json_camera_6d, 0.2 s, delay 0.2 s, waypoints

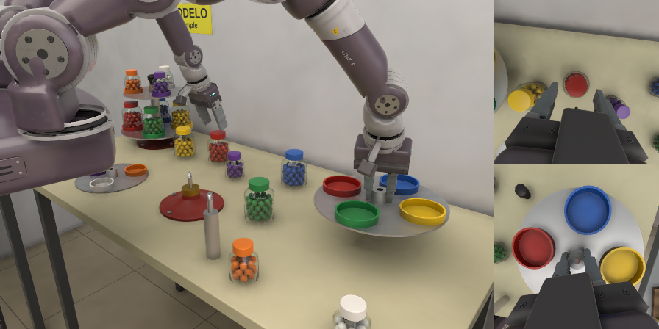R 260 55 814, 15 76 63, 93 11 -36, 29. L -101 -130 1278, 28 77 58, 68 27 -68, 70. Base. Camera 493, -2 -93 -38
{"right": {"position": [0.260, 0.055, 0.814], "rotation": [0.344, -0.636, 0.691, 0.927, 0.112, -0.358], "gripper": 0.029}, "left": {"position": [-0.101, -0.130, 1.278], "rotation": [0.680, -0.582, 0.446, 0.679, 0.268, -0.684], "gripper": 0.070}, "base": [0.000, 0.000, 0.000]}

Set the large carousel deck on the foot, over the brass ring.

{"right": {"position": [0.170, 0.028, 0.854], "rotation": [0.155, -0.652, 0.742, 0.985, 0.043, -0.167], "gripper": 0.020}, "left": {"position": [-0.101, -0.130, 1.278], "rotation": [0.690, -0.574, 0.440, 0.667, 0.270, -0.694], "gripper": 0.070}, "base": [0.001, 0.000, 0.000]}
